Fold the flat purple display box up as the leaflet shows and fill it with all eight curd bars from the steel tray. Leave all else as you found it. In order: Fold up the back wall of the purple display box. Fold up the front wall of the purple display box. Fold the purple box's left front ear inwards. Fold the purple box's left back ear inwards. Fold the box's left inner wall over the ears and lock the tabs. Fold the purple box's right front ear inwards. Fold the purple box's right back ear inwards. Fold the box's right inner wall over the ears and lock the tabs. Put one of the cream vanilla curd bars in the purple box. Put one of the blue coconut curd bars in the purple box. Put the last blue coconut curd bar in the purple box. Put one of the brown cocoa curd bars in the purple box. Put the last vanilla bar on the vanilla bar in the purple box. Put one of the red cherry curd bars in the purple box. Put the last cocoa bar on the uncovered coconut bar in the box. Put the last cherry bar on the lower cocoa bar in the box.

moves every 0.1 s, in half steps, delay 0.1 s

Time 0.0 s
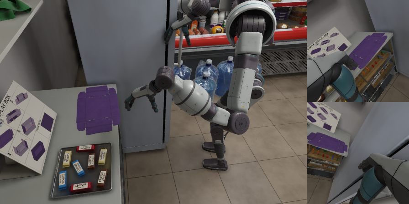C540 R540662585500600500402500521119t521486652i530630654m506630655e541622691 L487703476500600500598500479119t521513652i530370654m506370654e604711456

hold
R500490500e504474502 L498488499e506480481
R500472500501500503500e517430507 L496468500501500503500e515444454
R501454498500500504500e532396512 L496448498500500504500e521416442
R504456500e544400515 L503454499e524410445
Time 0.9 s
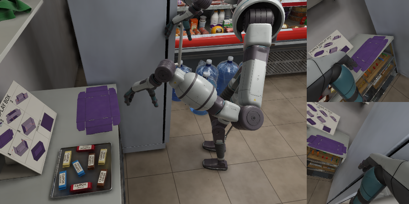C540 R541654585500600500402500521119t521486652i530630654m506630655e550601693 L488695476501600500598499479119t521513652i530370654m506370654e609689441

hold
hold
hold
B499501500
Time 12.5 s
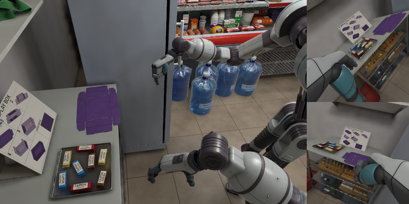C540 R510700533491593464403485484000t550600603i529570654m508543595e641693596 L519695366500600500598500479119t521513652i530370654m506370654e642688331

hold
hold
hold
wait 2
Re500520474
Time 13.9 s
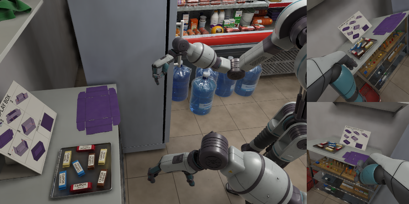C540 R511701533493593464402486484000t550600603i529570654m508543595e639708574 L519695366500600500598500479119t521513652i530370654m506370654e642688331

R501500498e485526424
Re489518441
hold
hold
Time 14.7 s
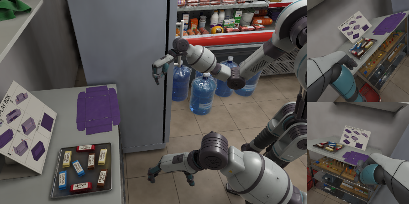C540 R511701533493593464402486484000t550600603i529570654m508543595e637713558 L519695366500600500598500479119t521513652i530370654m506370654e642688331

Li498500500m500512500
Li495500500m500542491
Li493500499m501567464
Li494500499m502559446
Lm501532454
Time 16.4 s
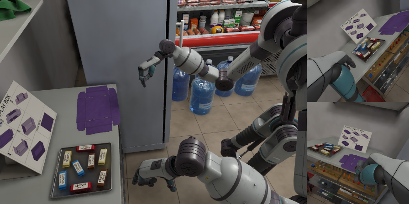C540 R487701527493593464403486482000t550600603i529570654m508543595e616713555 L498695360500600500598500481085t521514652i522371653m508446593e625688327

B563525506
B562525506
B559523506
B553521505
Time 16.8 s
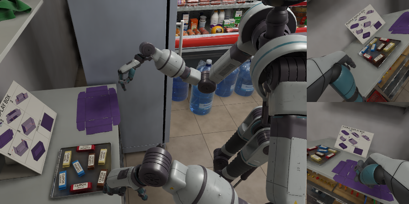C540 R458701518494593464403486480000t550600603i529570654m508543595e587713549 L472695352500600500598500483085t521514652i522371653m508446593e600688321

R504498502 B546518504
B537515504
B527511503
B515506502
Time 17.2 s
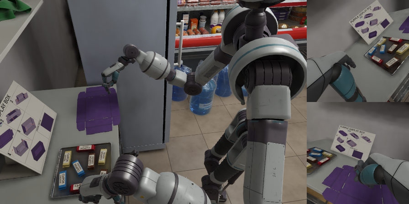C540 R438701512495593464403486479000t550600603i529570654m508543595e565713544 L454695346501600500599499484085t521514652i522371653m508446593e580688316

hold
hold
hold
hold
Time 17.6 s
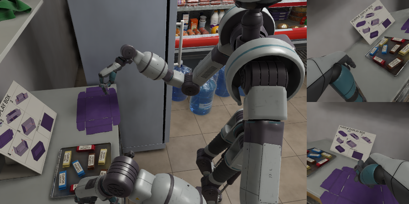C540 R437700512494593464403486479000t550600603i529570654m508543595e561713543 L453695345500600500599500484085t521514652i522371653m508446593e577688315

hold
hold
hold
hold
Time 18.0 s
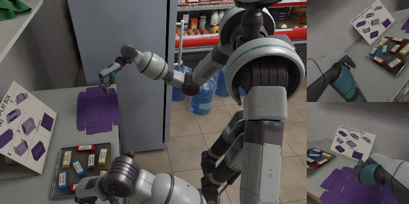C540 R436701511494593464403486479000t550600603i529570654m508543595e561713543 L452695345500600500599500484085t521514652i522371653m508446593e577688315

hold
hold
hold
hold
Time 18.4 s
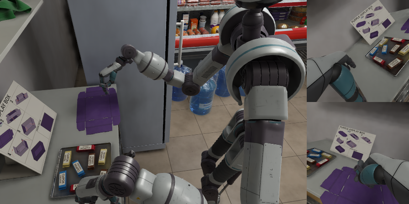C540 R436701512494593464403486479000t550600603i529570654m508543595e561713543 L453695345500600500599500484085t521514652i522371653m508446593e577688315

hold
hold
hold
hold
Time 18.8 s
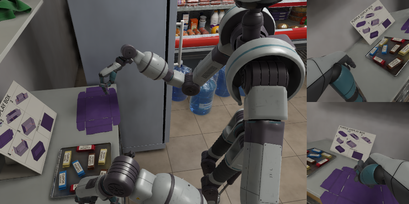C540 R436701512494593464403486479000t550600603i529570654m508543595e561713543 L452695345500600500599500484085t521514652i522371653m508446593e577688315

hold
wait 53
R480524515 L491500535501500498500t500498501i499509502
R460550533501500498500 L482500571502498496500t500495501i500513502
R447566542 L476500594502498496500t500492501i500514501
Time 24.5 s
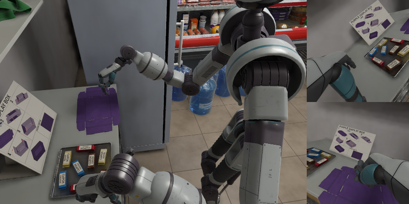C540 R434703513495593464403486479000t550600603i529570654m508543595e560713543 L452695350501600501599499484082t521513652i521376654m508446593e576688316

R446564544499500497500 L474500600504498495500t500489501i500512500
R449564541501500498500 L475500603504498495500t500488501i500510500e436518537
R453562538501502498500 L477498603504498495500i500510498
R457562534 L477500603504498495500t500495499i501511492
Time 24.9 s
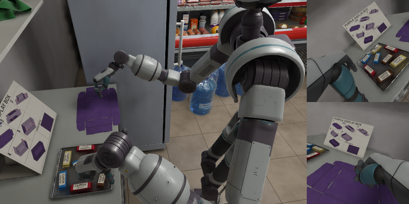C540 R423717522497593464403489479000t550600603i529570654m508543595e556710545 L447695370505600503599496486060t522499654i522392654m508446593e564691321

R463560530 L476500605504498495500t500494499i501508491
R476556520502500501500 L476502605504498495500t500492500i501505492
R486548511 L476502605504498495500t500491498i501504492
R494538504 L474502604504498495500t501490492i501503493
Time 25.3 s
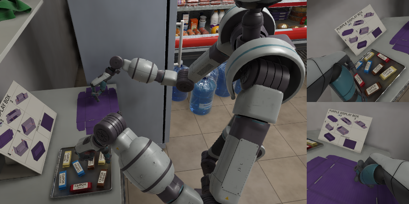C540 R417729527498593464403490479000t550600603i529570654m508543595e552708545 L442695392508600505599492487047t522492653i523403644m508446593e550694331

R499530497 L476500605503498497500t502489484
R503520488498500499500 L476502605503498497500t500496492e442520577
R508514477494500498500 L476504605504498495500t500498493
R510514467491498496500i502502501 L474506604504498495500t499499500i500501500
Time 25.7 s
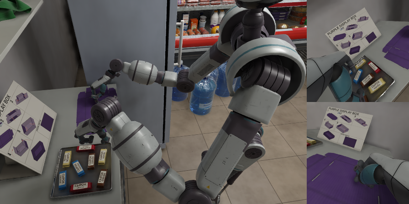C540 R416733526497593463403489479000t550600603i529569654m508543595e552708544 L438695414511599508599490489035t523481642i524405638m508446593e536698346

R511514464491498496500i503501502 L472506604504498495500t500496499i500504499m500500498
R510514461491498496500t497500500i503501501e510508491 L472508604504498495500t501498497i500501500m500500499
R510514461491498496500t497500500i502502502e512504507 L474510604503496497500t501499496i500499500
Ri501501501e508500512 L474514604503498497500m500500501
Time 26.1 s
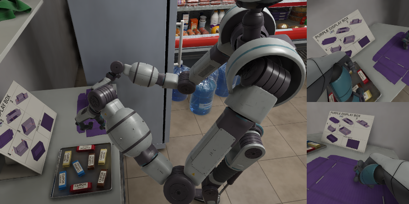C540 R418733520498590457403488479000t551600604i531570655m508543595e554710542 L433697436515598510598486490031t523478639i524407638m508446592e526700363

R502514494497500497500t497500499i500501500 L475522603503498497500
Ri500502500 L474530600503498497500
Ri499503500 L474540595503498497500
Ri499502500 L478554586503498497500
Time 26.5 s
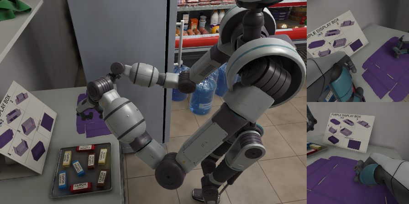C540 R418733518499589455403488479000t551599603i530570655m508543595e554710544 L428702457518598512598483491032t524478637i524406638m508446593e519700379

Rt497501499i499502499 L480564576503498497500
L484570567
Ri500500499 L485564555503498499500
Ri501499501 L490542533
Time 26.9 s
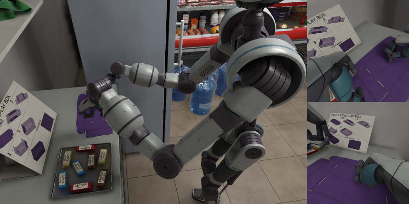C540 R418733517499589455403488479000t550601602i529571654m508543595e554710544 L425715473521597514598480492032t524478637i524406638m508446593e518702391

Ri501495500 L494516513
Rt497499500i501493499
Ri501494500
Ri501494499
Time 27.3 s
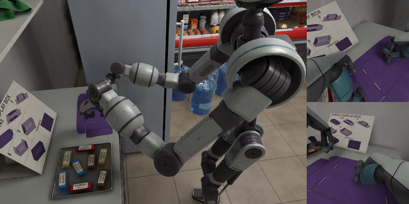C540 R418733518499589455403488479000t550600603i530569655m508543595e554710544 L424718476521597515598480492032t524478637i524406638m508446593e519703394

Ri501495499
Rt497502498i501497499
Ri500501499 L496500500
Ri500505500
Ri499506500
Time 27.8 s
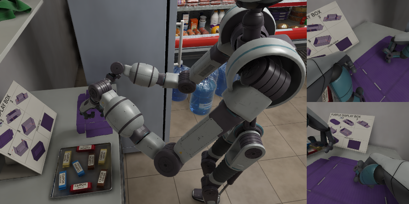C540 R418733518499589455403488479000t550599603i530569655m508543595e554710544 L424718476520597515598481492032t524478637i524406638m508446593e519703394

Rt497500499i500504500
hold
R501508503t497500500i501502502 L482506505
R501498503i501497501 L452512514e463470499
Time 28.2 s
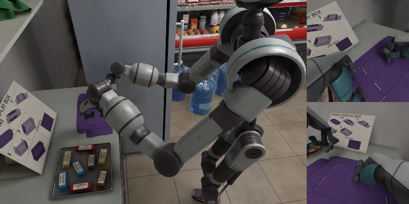C540 R418733517499589455403488479000t550601602i529571654m508543595e554710544 L424718475520597515598481492032t524478637i524406638m508446593e519703394

R500488504i501495500 L428518519e445454502
R498476506 L415518520e442450512
R497476512i501498499 L419524521e445448515
R497490523i500500499 L424526519e450450520
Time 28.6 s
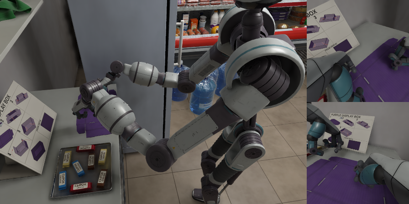C540 R418730518500589455403489479000t550599604i530569655m508543595e554709545 L411721479521597515598480492032t524478637i524406638m508446593e509695396

R495506526500498500500i500501500 L435534513499498502500e467464525
R495522515 L455544509
R498530506 L472548503
R501530498 L487542499
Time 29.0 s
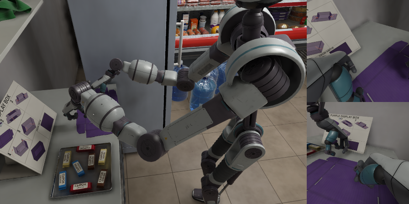C540 R417731523500589455403489478000t550600603i529570655m508543595e553707546 L398727482521597514598480493032t524478637i524406638m508446593e501687401

R501520498 L496534498
Ri502501500 L501530498
L502526501
Ri503501501 L499514502
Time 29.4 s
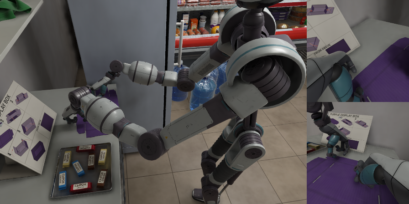C540 R417733523499589455403488479000t550600603i529570654m508543595e553708546 L396734482521597514598480493032t524478637i524406638m508446593e502688403

hold
hold
Rt497500499i502502501
Ri501502501 L498502499
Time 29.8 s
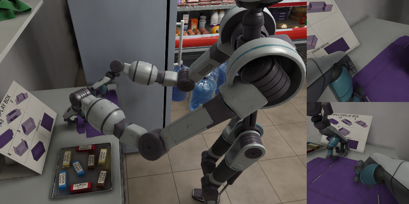C540 R417733523499589455403488479000t550600603i530569655m508543595e553708546 L397736482520597514598480493032t524478637i524406638m508446593e503689403

Ri500502501 L496506498502500501500
Rt497501499
Ri499503500
Li499498501
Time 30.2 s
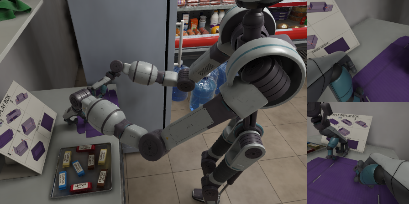C540 R417733523499589455403488479000t550599603i530570655m508543595e553708546 L397736482520597515598481493032t524478637i524407638m508446593e503689402

Ri500503500
hold
R501520498i502502501 L503506499i499498502
R501526498 L510506502
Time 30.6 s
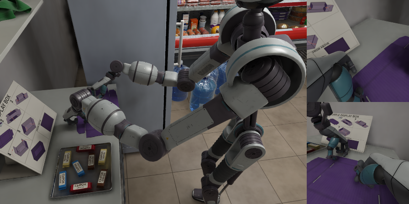C540 R417733523499589455403488479000t550600603i529570654m508543595e553708546 L397736482519597515598481493032t524478637i524406638m508446593e503689402

R503530499i503501502 L516508503
R503530497i502500501 L520510504
L515510505
Ri501501501 Li500503500
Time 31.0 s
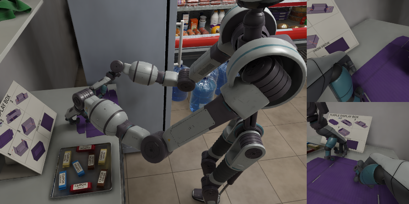C540 R417733523498589454403487479000t551599603i531569655m508543595e553708546 L400736483518597516598483493035t524478637i523400639m508446593e505691401

Rt497501499i500502501 Li501506500
Ri499503501 L503514503i501508500
Ri498504501 Li501509500
Ri498505501 L503510503i501510500
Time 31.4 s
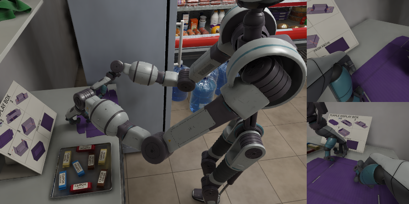C540 R417733523498589454403487479000t551600603i530569655m508543595e553708546 L400736483518597516598483493035t524478637i523399639m508446593e505691401

L501506503i501511499
Ri500506502 L497502501507502494500i501511499
Ri502507503 L499500497522502494500i501511499
Ri503506503 L500500496535502495500
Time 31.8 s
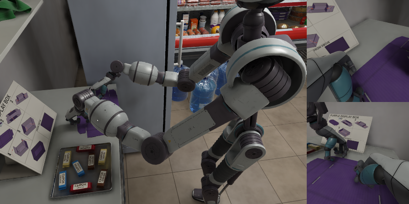C540 R417733523498589454403487479000t550600603i529568654m508543595e553708546 L400736482519596519598482492034t524478637i523403639m508446593e505692400

Ri503507503 L502500496540502498500i501511498
Ri504510503 L502500501536494498500
Ri503512503 L505502504527482499500
Ri503513504 L506504511516472498500i501509497e527524492
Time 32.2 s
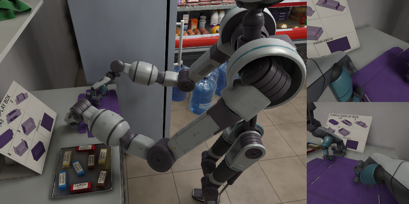C540 R417733523498589454403487479000t551599603i531568654m508543595e553708546 L400735482519588542598483491032t524478637i524405639m508446593e511697396

Ri501514504 L507506514507466499500e517514490
Ri499514503 L504506515503464499500e512510497
Ri498514503 L504506515501464498500e513510506
Ri498514503 L505502513501472498500i501508498e508508506
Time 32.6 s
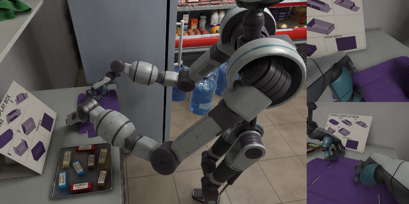C540 R417733523499589454403487479000t551600603i530568654m508543595e553708546 L400735484508586550597483514032t524478637i524406638m508446593e515700394

Ri499512503 L504496511e502502501
Ri500511504 L508486508
Ri502510503 L509478508
Ri503510504 L516472509
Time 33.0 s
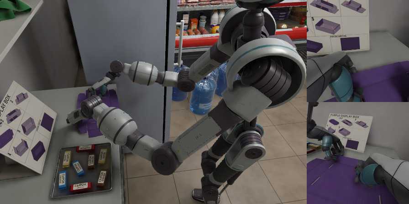C540 R417733522499589454403487478000t550600603i529567653m508543595e553708546 L401732485503586551596482523032t524478637i524406638m508446593e516701395

Ri504512504 L524470510i501507498
L532472512500504500500
Ri504513504 L536476511500508500500
Ri503514504 L537486510499516497500i500503499
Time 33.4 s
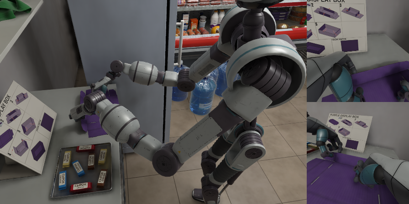C540 R417733523499589455403487479000t551600603i531568654m508543595e553708546 L406725486504586551596483522030t524478637i524410637m508446593e517702393

Ri501514504 L539496506499522497500
Rt497500499i500514503 L538508503497526497500i500501500
Ri498514503 L536518503495526496500i500500499
Ri498514503 L530524506494522498500i500499500
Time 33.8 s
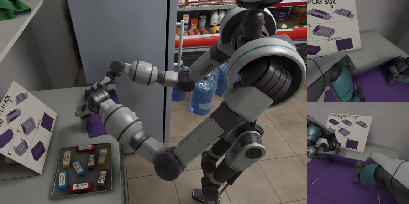C540 R418733523499589454403487479000t551600603i530569654m508543595e553708546 L415724487512587548598482507030t524478637i524410637m508446593e519702389

Ri498512503 L524530506493512497500i500499501
Ri500512503 L517532505493504497500i499498501
Ri502511503 L510528507i499498501
Ri503510503 L505522504497500497500i499498501e501500498
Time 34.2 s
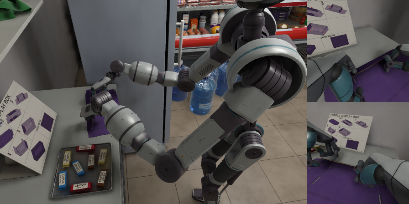C540 R417733523499589455403487478000t550600603i529568653m508543595e553708546 L421729487516589543598482501031t524478637i524408637m508446593e520703387

Ri503509503 L501516503i499498502
Ri503507503 Li499497502
Ri503506503
Ri502506502
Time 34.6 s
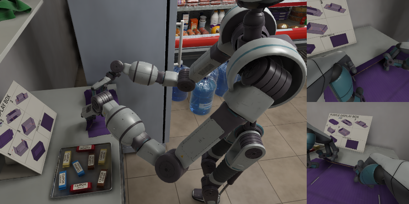C540 R417733523498589455403487479000t551599603i530568654m508543595e553708546 L422729488516589542598482501031t524478637i524408637m508446593e520703387

Ri501507503 L500504504i499496503
Ri500508503 L503486503499500497500
Ri498508503 L514474508497498503500
Rt497501499i498511503 L530470517492496514500
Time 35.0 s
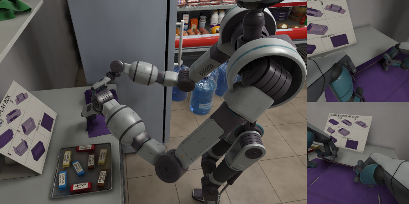C540 R417733523498589454403487479000t551599603i530567654m508543595e553708546 L423727488516589542598482501034t524478637i523403640m508446593e520703386

Ri498513504 L546480524489492521500
Ri499514504 L556492527484490528500i500502499
Ri501514504 L560502528483488530500
Ri503512503 L559508530482488531500
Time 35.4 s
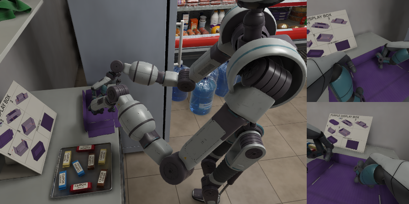C540 R418733523499589454403487478000t550599603i528568654m508543595e553708546 L433723492498594534600499508033t524478637i523404639m508446593e525706386

Ri503510503 L559512530482488531500i500501499e541528511
Ri504509502 L561516531481490533500e540526513
L562524529482490531500e543526517
L558534527485490529500e544526519
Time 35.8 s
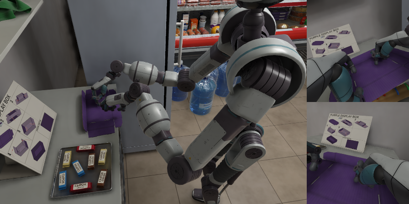C540 R417733523498589454403487479000t551599603i530568654m508543595e553708546 L445724497474594521596524514032t524478637i524406638m508446593e533712389

Ri502512503 L547544523489492519500
Ri500513504 L533554514493496510500
Ri499512503 L517544507
Ri498511503 L506526502
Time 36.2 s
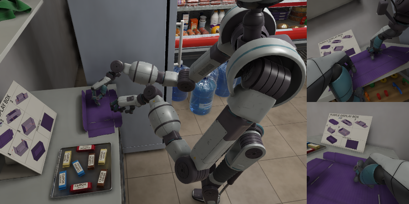C540 R417733523498589455403487479000t551600603i530568654m508543595e553708546 L454732500461591514591537517032t524478637i524406638m508446593e542717392

Ri498511503
Ri499510503
Ri501509503
Ri503509503
Ri503508503 L496506500
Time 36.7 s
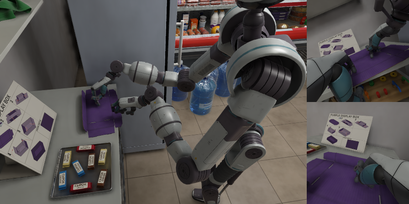C540 R417733522499589455403487478000t550600603i529568653m508543595e553708546 L455734500461591514591537517032t524478637i524406638m508446593e543718392

Ri503507503 L495508502
Ri503507503 L495508502
hold
Ri501509503
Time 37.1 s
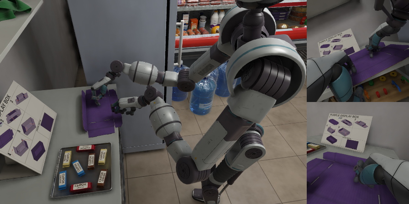C540 R417733523498589455403487479000t551599603i531567654m508543595e553708546 L454735501461591514592537517032t524478637i524406638m508446593e543718392

Ri500510503
Ri499511503
R502532496i498512503 L490516498
R502536496 L478534495499500497500e493496495
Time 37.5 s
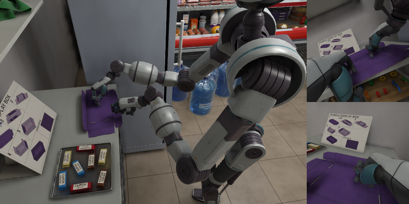C540 R417733523498589455403487479000t551599603i530568654m508543595e553708546 L454735501461591514592537517032t524478637i524406638m508446593e543718392

Ri499513503 L472538494
Ri501512503 L471524496
Ri502511503 L474512495
Ri503509503 L472504494
